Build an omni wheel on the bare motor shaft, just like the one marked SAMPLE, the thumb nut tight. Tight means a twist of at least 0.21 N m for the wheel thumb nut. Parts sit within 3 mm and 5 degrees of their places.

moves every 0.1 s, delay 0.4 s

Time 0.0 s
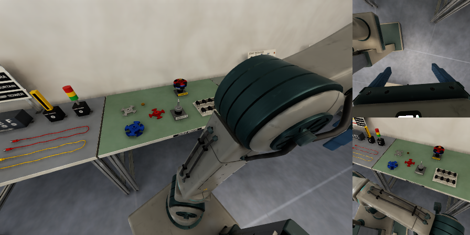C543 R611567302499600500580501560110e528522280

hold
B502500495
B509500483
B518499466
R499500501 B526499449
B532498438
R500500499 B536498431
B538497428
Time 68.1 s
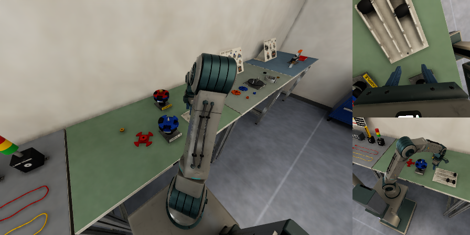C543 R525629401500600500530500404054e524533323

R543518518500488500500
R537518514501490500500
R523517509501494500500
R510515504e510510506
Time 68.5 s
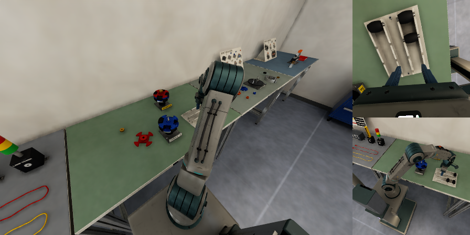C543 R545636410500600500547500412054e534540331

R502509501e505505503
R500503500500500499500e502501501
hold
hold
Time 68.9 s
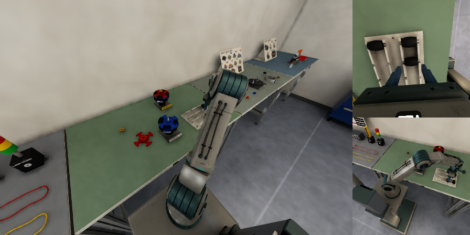C543 R560643416499600500559500419054e543549337

hold
R500505500
R500510500
R500512500
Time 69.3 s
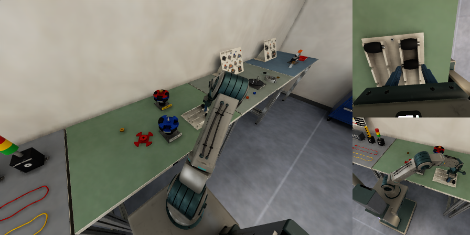C543 R561645416500600500559500420054e545550338

R500510500
R500507500
hold
hold
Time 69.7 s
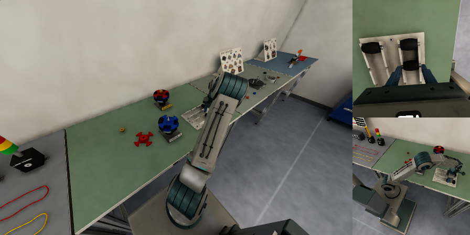C543 R561648416500600500559500420054e545551339

R500500500500499500476
hold
hold
hold
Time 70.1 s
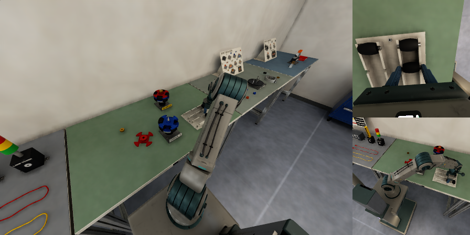C543 R561651416500600500559500420054e545552340

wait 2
R500492500
R499484500
R496471497500501500500
R489464493500502500500
R475467484500507500500
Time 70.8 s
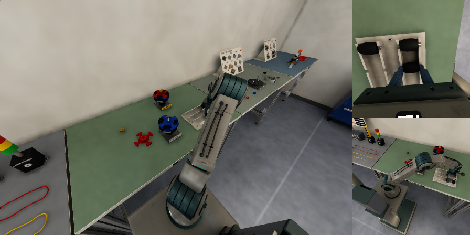C543 R561651416500600500560500420043e545552340

R462476476500512500500
R454482472500516501500
R452485471500517501500e474476473
R453486470499518501500e475478472
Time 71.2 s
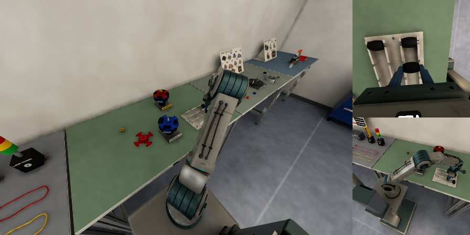C543 R559640415500600500559500419043e542547336

R453486470499519500500e474480472
R452485470500519500500
R452486471500519500500
R453486471500519501500
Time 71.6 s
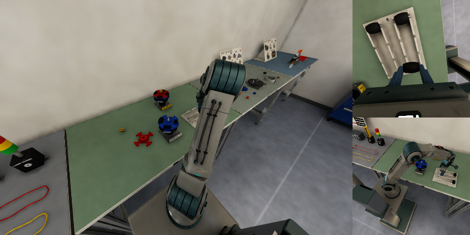C543 R542632404500600501541501409043e531536325

R453486471499518501500
R456489472499517501500
R461493476500515501500
R475502484500510501500
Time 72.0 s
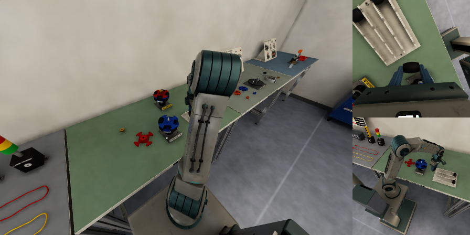C543 R522626392501600501515501401043e520528313

R488509492
R497509498499501500500
R499503500
hold
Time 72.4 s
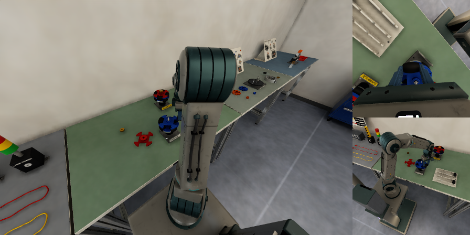C543 R504622380500600500490500401043e512524302

hold
hold
R499503501
R499507501
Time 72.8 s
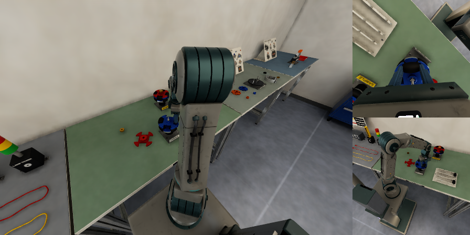C543 R501624378500600500486500401043e511524302

R499510500
R500511500
R500510499
R500509500
R500506500
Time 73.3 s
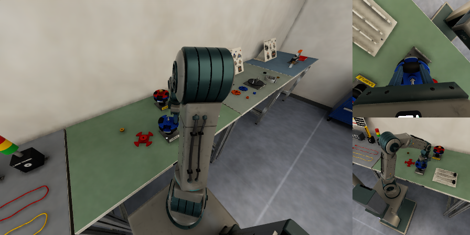C543 R500626378500600500486500401043e512524303

hold
hold
R500500500500500500511
hold
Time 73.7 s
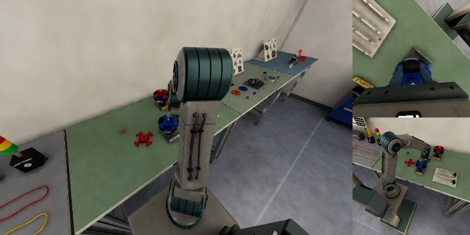C543 R500630378500600500486500401043e512524305

hold
hold
hold
hold
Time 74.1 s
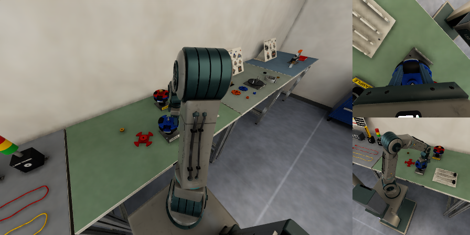C543 R500630378500600500486500401054e512525305

R500493500
R502486502500499500500
R511483512501497500500
R521486524500495500500
R530496535500491500500e516509526
R536505541500487500500
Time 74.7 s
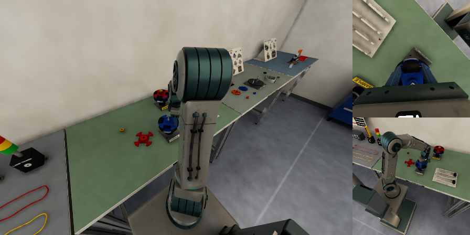C543 R500629378500600500486500401054e512524305

R538510543500485500500
R537512543500485499500
R537513542500486499500
R537513542501486500500
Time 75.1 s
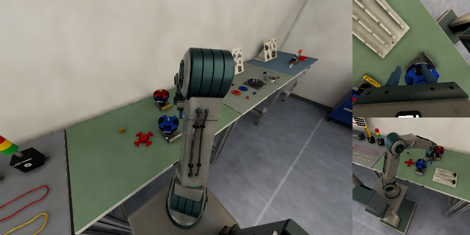C543 R510625389500600500496500400054e515526309

R537513542501485500500e525528534
R537513542501485500500
R537513542500486500500
R537513542500486499500
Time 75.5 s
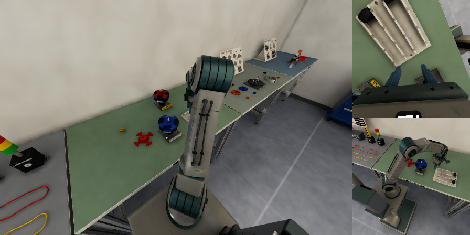C543 R525629407500600499518499402054e523534325

R536513542501485499500
R536513541501485499500
R533514538500487500500
R528516533500489500500
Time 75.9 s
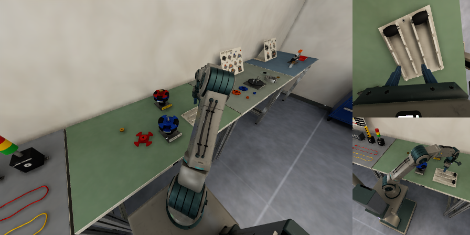C543 R540634425499600499538500407054e533547340

R518517521501493499500
R508515510501496499500
R502508503
hold
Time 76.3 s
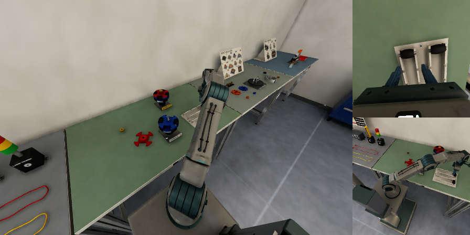C543 R555640441499600499556500417054e540566354

hold
hold
hold
R499505500500501500500
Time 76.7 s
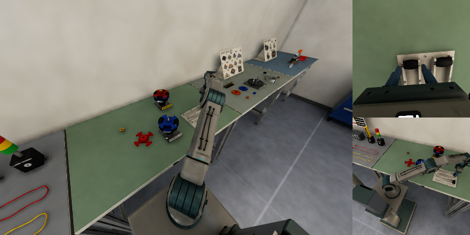C543 R559645445500600500560500420054e541577360

R499509500
R499512500
R500510501
R500506500
R500502500
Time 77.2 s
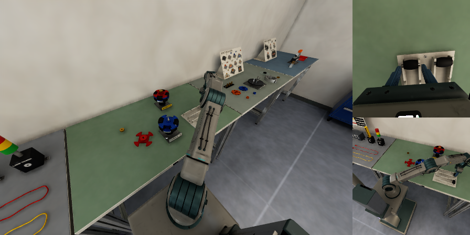C543 R558646445500600500560500420054e541577360

hold
R500500500500500500476
hold
hold
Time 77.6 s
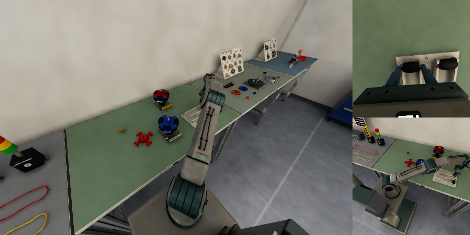C543 R558650445500600500559500420054e541578360

hold
hold
hold
R500492500
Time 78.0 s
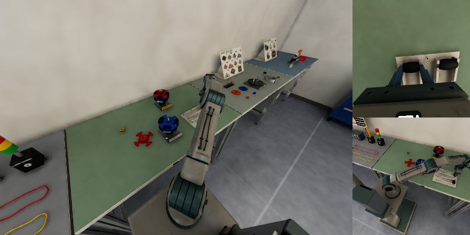C543 R558650445500600500559500420043e541578360

R498484499
R491474493500499500500e500481491
R482470486500497500500
R471473477500492500500
R461480470500488500500
R456485466500485500500
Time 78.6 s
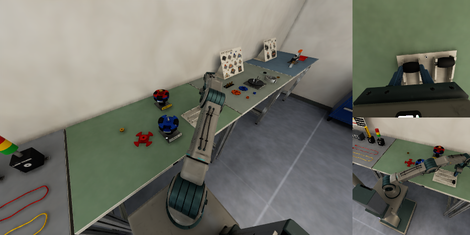C543 R558646445500600500559500420043e541577360

R455485466500484501500
R455486466499484501500
R455486466499485501500e488471473
R455486465499485500500e488473473
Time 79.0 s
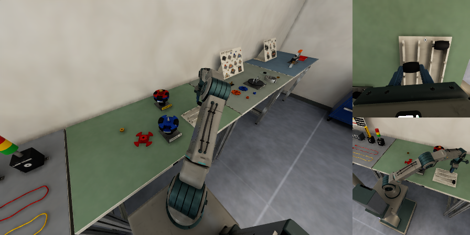C543 R545636435501600500569500428043e539561351

R456486465500485500500
R456486466500484500500
R456487466499484500500
R455486466499484500500
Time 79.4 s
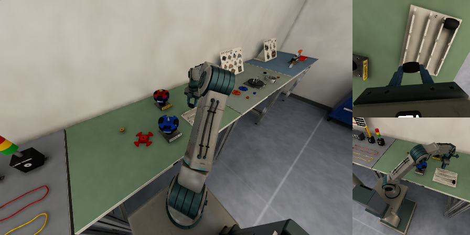C543 R526631420500600500584500446043e533546339

R456487466500485501500
R458489468500486501500
R463494472499488500500e490491483
R475502482499492500500
